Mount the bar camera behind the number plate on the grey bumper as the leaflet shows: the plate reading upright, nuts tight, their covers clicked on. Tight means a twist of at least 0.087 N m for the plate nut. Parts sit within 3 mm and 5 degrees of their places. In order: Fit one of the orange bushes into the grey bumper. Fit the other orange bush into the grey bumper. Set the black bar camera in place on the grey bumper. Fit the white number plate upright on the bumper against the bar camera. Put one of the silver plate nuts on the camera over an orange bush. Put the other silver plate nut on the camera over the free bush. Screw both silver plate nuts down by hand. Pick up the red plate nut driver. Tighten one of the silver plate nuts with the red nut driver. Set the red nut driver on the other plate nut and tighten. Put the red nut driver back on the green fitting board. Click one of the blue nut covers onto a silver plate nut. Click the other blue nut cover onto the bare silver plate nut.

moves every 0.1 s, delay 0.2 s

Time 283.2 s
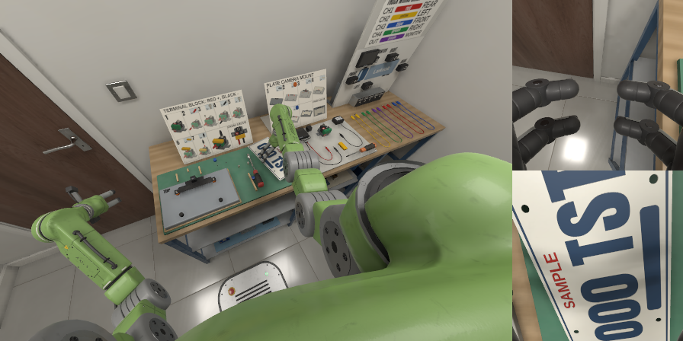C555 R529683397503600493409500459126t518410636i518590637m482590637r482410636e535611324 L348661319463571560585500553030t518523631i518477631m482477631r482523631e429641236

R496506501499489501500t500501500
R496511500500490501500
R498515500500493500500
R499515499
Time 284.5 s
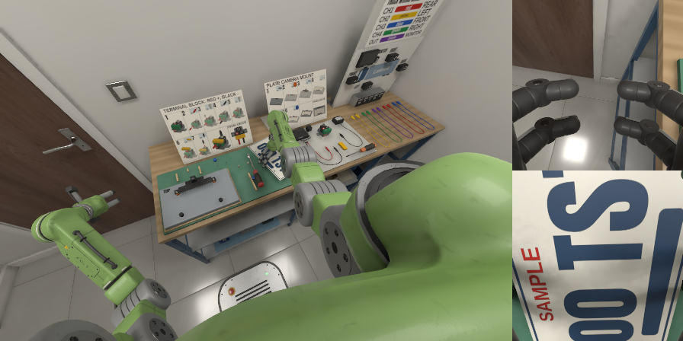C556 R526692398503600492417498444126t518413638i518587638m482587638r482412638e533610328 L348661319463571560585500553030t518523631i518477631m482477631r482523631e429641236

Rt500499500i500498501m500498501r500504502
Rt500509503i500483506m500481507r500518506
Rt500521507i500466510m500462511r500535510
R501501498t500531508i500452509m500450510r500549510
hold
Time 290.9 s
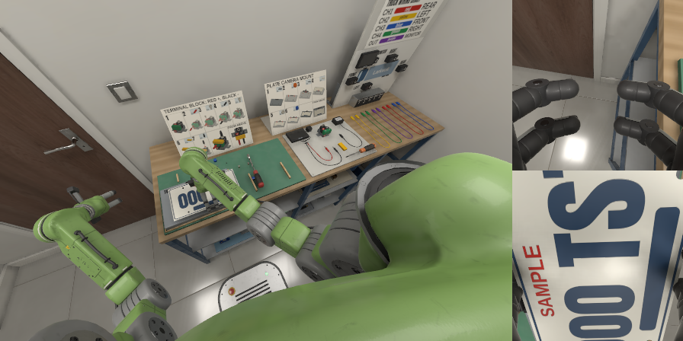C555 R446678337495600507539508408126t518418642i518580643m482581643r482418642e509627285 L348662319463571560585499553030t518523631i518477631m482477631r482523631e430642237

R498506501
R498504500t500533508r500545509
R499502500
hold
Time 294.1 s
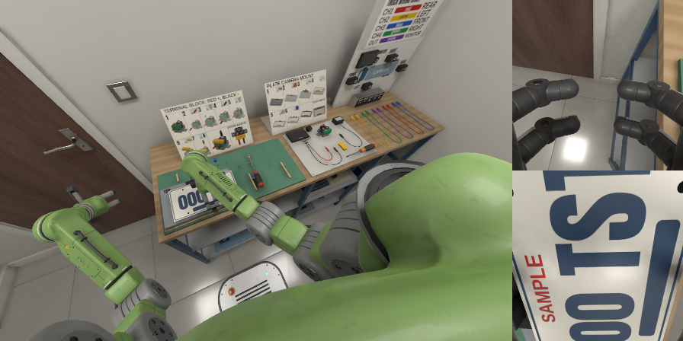C555 R447682339496600507539508408126t519410637i518589637m482589637r482411637e509628286 L348661319463571560585499553030t518523631i518477631m482477631r482523631e430641237

R513501505
R508500503500500499500
hold
hold
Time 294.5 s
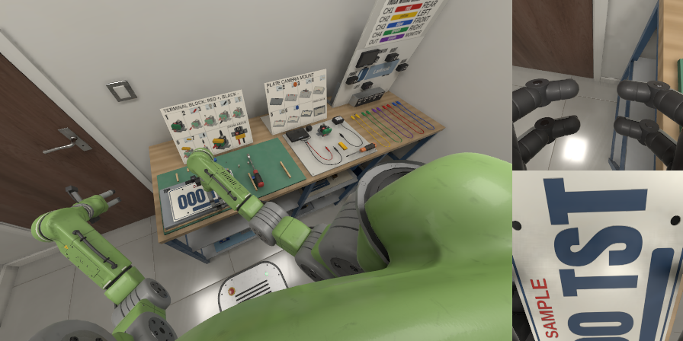C555 R451682342497600507539508408126t519410637i518589637m482589637r482411637e511629286 L348661319463571560585499553030t518523631i518477631m482477631r482523631e429641237

Rt500503502i500497502m500497502r500503502
Rt500508506i500491506m500491506r500508506
R502499500t500512508i500488508m500488508r500512508
Rt500511507i500488507m500488507r500512507
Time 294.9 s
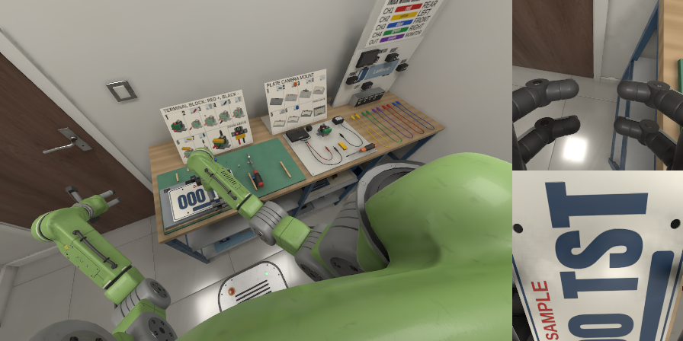C555 R452682342497600507539507408126t519412638i518588638m482588638r482412638e511629286 L348661319463571560585499553030t518523631i518477631m482477631r482523631e430641237

Rt500500499i500498501m500498501r500502501
Rt500509502i500482506m500482506r500516505
Rt500520506i500465509m500465509r500533509
Rt500529508i500453509m500453509r500547509
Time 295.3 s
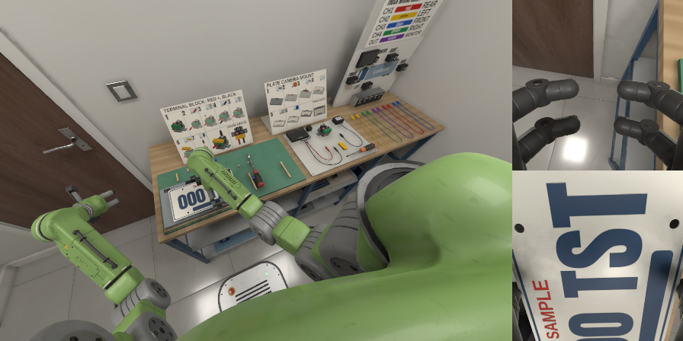C555 R452682342497600507539507408126t518417641i518583642m482584641r482417642e511629287 L348661319463571560585499553030t518523631i518477631m482477631r482523631e430641237

hold
hold
Rt500528508
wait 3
R497499498
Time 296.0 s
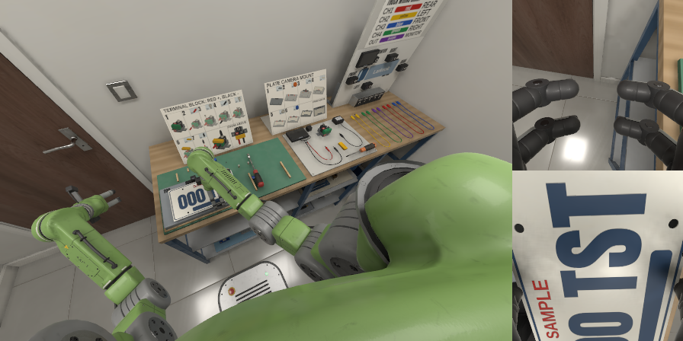C555 R452682342497600507539507408126t518419642i518581642m482581642r482419642e511629287 L348661320463571560585499553030t518523631i518477631m482477631r482523631e429641237

R493497496500500501500
R489497494
R488497493
R489497493
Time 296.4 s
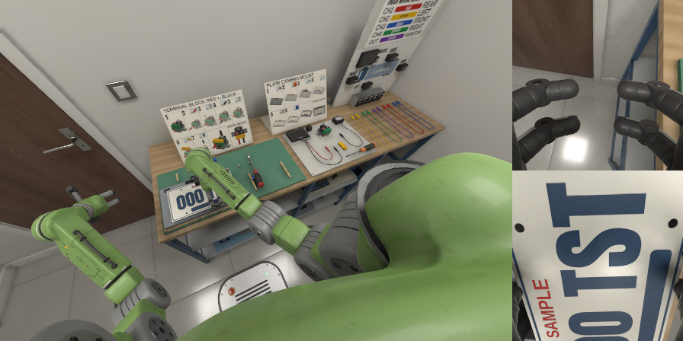C555 R450681341497600507539507408126t519419642i518581642m482581642r482419642e510628287 L348661319463571560585500553030t518523631i518477631m482477631r482523631e429641237

R492497495
R496498497
hold
hold
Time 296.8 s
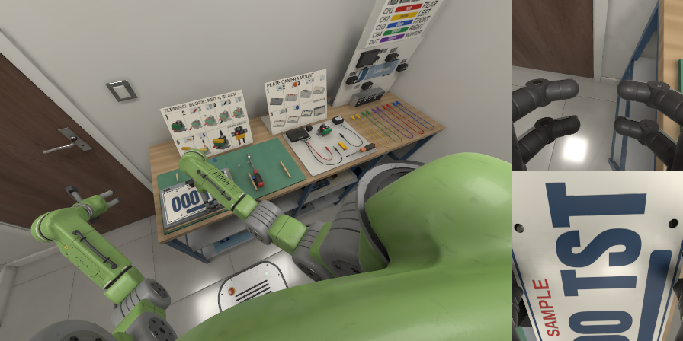C555 R445681339497600507539508408126t519419642i518581642m482581642r482419642e508627287 L348661319463571560585499553030t518523631i518477631m482477631r482523631e430641237

hold
R501498501498499501500
R500498502
R500499502
R501500501
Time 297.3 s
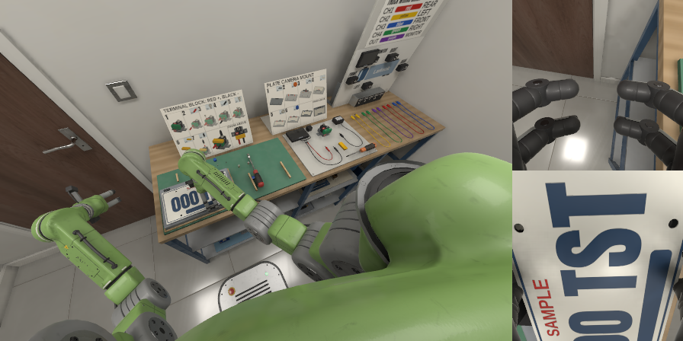C555 R445681339497600506539507408126t519419642i518581642m482581642r482419642e507627287 L348661319463571560585499553030t518523631i518477631m482477631r482523631e430641237

R502500500500500500500
R502500499
R501500499500500499500
R501500499
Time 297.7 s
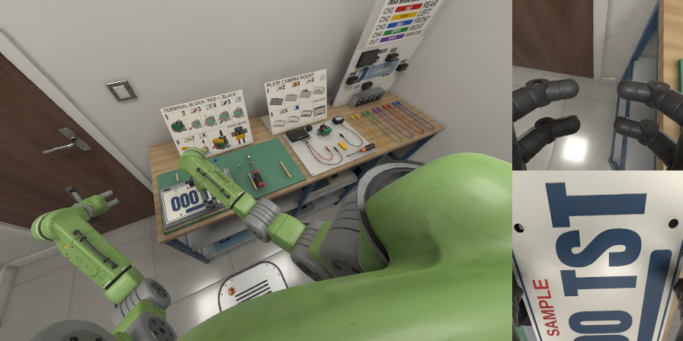C555 R445681339496600505540506408126t519419642i518581642m482581642r482419642e507626288 L348661319463571560585499553030t518523631i518477631m482477631r482523631e430641237

hold
hold
hold
Rt500514505i500478507m500478507r500522507
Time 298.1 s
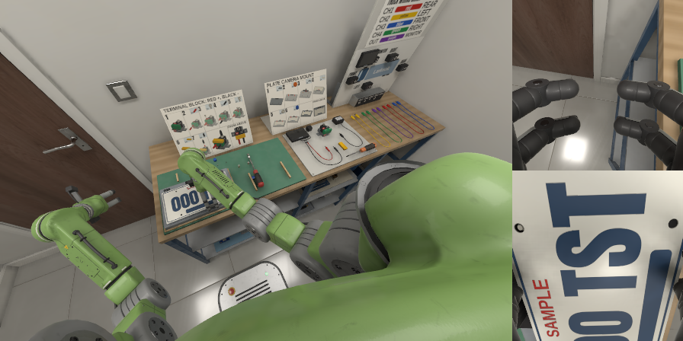C555 R445681339498600505540506408126t519419642i518581642m482581642r482419642e506626288 L348661319463571560585499553030t518523631i518477631m482477631r482523631e430641237

Rt501500500i500500501m500500501r500500501
Rt500499499i500501499m500501499r500499499
Rt500499499i500501499m500501499r500499499
R501500500t500498499i500501499m500501499r500499499
Rt500497498i500502498m500502498r500497498
Rt500494496i500506496m500506496r500495497
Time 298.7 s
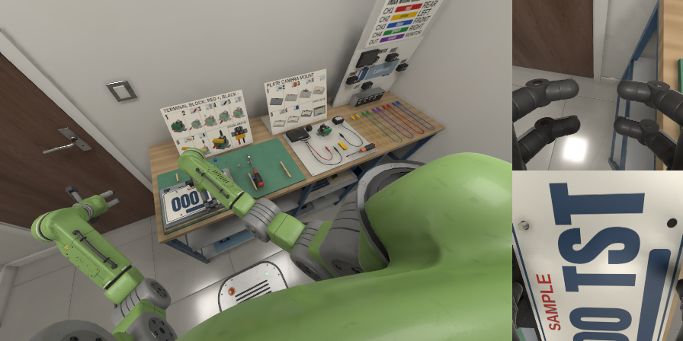C555 R445681339497600505540506408126t519417641i518583641m482583641r482417641e506626288 L348661319463571560585499553030t518523631i518477631m482477631r482523631e430641237

R502499499t500496498i500505497r500497498
Rt500498499i500502499m500503499r500498499
Rr500499499
hold
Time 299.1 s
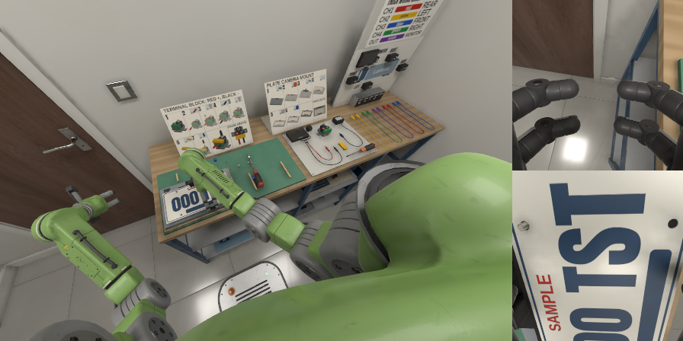C555 R445681339497600505540506408126t519412638i518588638m482588637r482413639e506626288 L348661319463571560585499553030t518523631i518477631m482477631r482523631e430641237

Rm500499500
Rr500499500
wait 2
R501490500 L511500505500502500500t500495500i500505500m500505500r500495500
R503481501501500500500 L521501510500505500500
R512476507502499498500 L532501516501508500500t500495500i500505500m500505500r500495500
R522478514502498495500 L539502520501510500500t500500499i500502499m500502499r500498499
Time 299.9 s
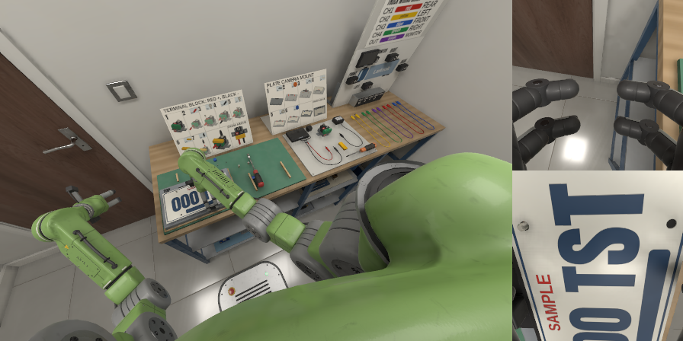C555 R445680339498600505540505408126t519412638i518588638m482588638r482412638e506626288 L350661320464571560586499552028t518522631i518478631m482478631r482522631e430641237

R533482523503498492500 L546503523501512500500t500498499i500505498m500505498r500495498
R540489529505498490500 L549503525501513500500t500502500i500501500m500501500r500499500
R544492531505497489500 L550503526501513500500t500500499i500503499m500503499r500497499
R545492532505497489500 L550503527501513500500t500500501i500499501m500499501r500501501
